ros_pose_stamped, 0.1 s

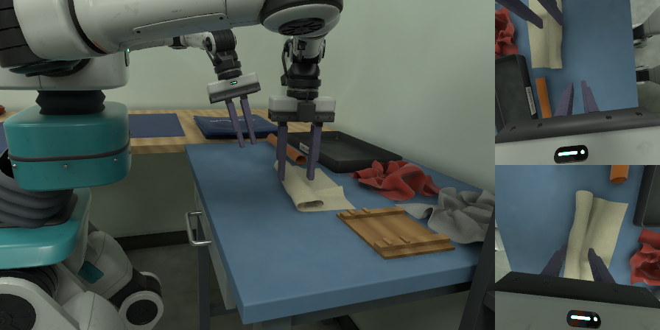R 477 -114 852, 0 0 -100, 98 -19 0, 54. L 425 74 881, 22 -24 -95, -97 5 -24, 20. Base. Camera 163 -715 1087, 30 90 -31, 95 -31 3
right_pose: {position: {x: 0.4765, y: -0.1139, z: 0.8518}, orientation: {x: -0.771, y: -0.636, z: 0.000, w: 0.001}}
right_gripper: {position: 0.0542}
left_pose: {position: {x: 0.4247, y: 0.0739, z: 0.8811}, orientation: {x: -0.669, y: 0.725, z: -0.164, w: 0.001}}
left_gripper: {position: 0.0196}
base: {forward: 0.0000, left: 0.0000, turn_left: 0.000}

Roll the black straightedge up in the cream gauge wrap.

right_pose: {position: {x: 0.4762, y: -0.1142, z: 0.8499}, orientation: {x: -0.771, y: -0.636, z: 0.000, w: 0.001}}
left_pose: {position: {x: 0.4235, y: 0.0741, z: 0.8814}, orientation: {x: -0.668, y: 0.726, z: -0.162, w: 0.001}}
